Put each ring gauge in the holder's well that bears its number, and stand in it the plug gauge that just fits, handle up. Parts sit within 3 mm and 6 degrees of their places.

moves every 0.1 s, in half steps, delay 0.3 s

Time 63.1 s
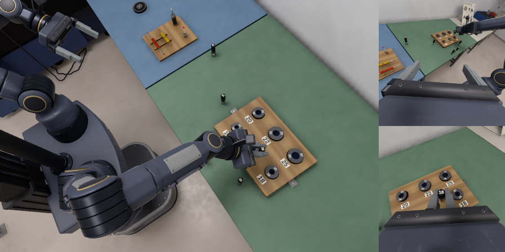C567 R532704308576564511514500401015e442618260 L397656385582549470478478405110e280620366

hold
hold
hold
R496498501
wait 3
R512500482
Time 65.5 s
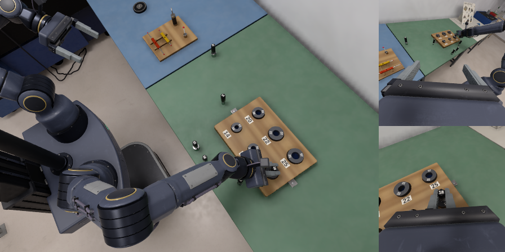C567 R541717295576564509512500401015e450627256 L397656385582549470478478405110e280620366

hold
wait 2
R499496498
R494488499
R486472497
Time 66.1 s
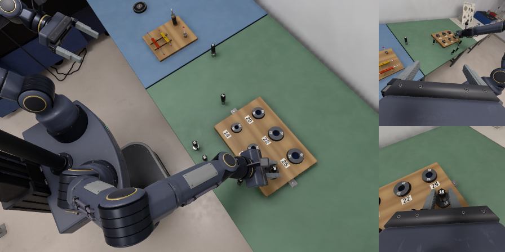C567 R541718296576564509512500401030e450627256 L397656385582549470478478405110e280620366

R475450498500496500508
R463432498500492500500
R453428502500490500500
R447430506500488500500
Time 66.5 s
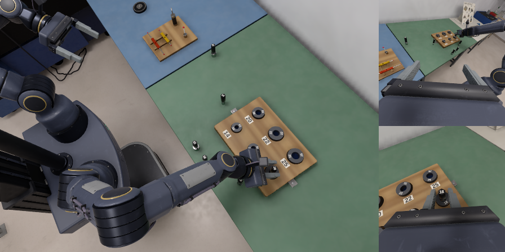C567 R539712295576564510513500401030e446623256 L397656385582549470478478405110e280620366

R436448511500486500500
R422474520500484500500
R409492529500482500500
R400500534500480500500
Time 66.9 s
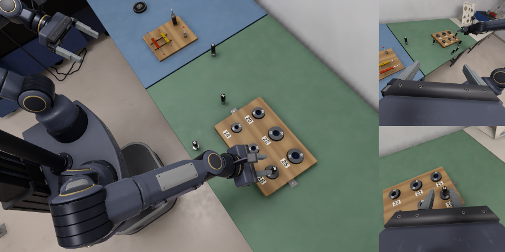C567 R528698297575564516521500402038e431612256 L397656385582549470478478405110e280620366

R397500536500480500500
R395500537500478500500
R395502537500478500500
R395506537501480502500
